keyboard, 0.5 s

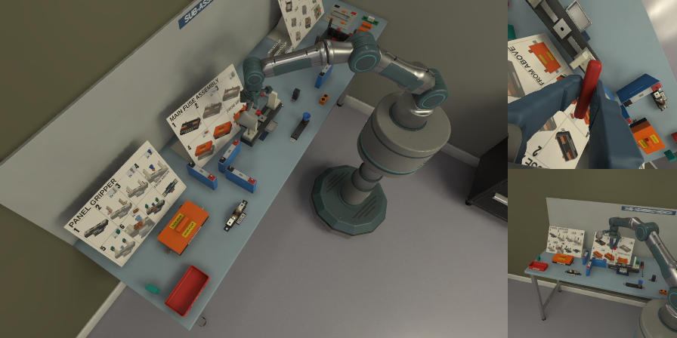R 45 1075 833, 0 100 1, 8 1 -100, 17. Base. Camera 1334, 5 88 47, 100 -6 0

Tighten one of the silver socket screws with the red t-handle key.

> a8 w4 e63 x17
